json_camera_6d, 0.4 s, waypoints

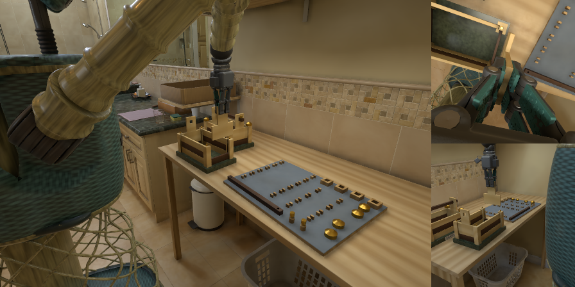R 27 -139 975, 3 93 36, 63 26 -73, 7. Base. Camera 491, -3 -93 -36
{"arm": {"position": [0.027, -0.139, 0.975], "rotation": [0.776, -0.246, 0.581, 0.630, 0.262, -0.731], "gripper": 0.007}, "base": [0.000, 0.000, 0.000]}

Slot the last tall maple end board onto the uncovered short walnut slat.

{"arm": {"position": [0.011, -0.125, 0.994], "rotation": [0.781, -0.244, 0.574, 0.624, 0.266, -0.735], "gripper": 0.000}, "base": [0.000, 0.000, 0.000]}
